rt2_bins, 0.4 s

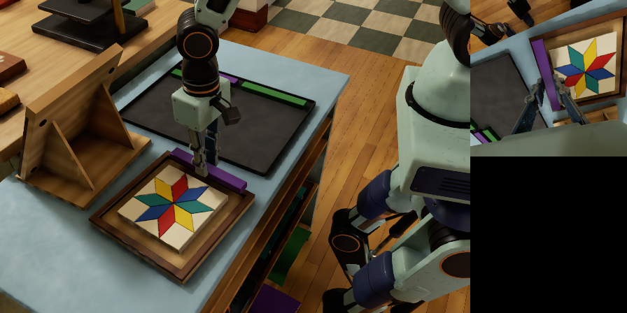R 453 90 75, 0 0 -100, 36 93 0, 23. Base. Camera 253 678 689, 17 -70 -70, -97 -23 0

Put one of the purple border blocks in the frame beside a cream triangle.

0 129 130 125 128 128 128 222 128 128 128
